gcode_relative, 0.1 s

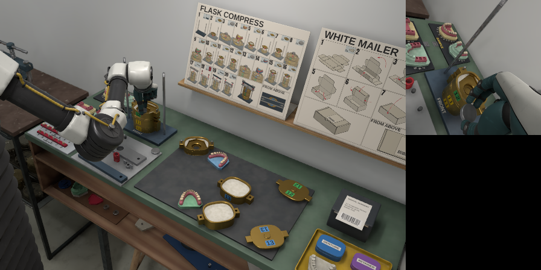R 462 -463 148, 0 0 -100, 100 6 0, 27, tips 15 26 125, 24 67 125, 6 68 126, -10 42 60, -22 40 55. Base. Camera -744 -699 934, 80 1 -59, 4 -100 5

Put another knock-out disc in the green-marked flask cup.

G91 G1 X19.1 Y1.1 Z-5.3 A0.1 B0.1 C1.8 S12.0
